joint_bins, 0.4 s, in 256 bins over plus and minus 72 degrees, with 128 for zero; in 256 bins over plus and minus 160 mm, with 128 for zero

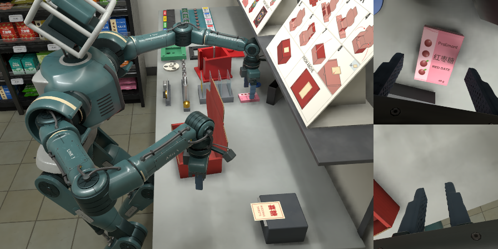R joints 94 50 -85 101 94 -97 50, 466 -236 127, 0 0 -100, 2 -100 0, 26. L joints 90 43 -98 53 95 -85 27, 586 397 45, -1 0 -100, 30 -95 0, 83. Torso joints 306. Base. Camera 581 -915 889, -17 76 -62, 98 18 -4

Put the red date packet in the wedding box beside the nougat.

128 128 128 128 128 128 128 60 123 127 129 125 127 132 126 169 128 128 128 128
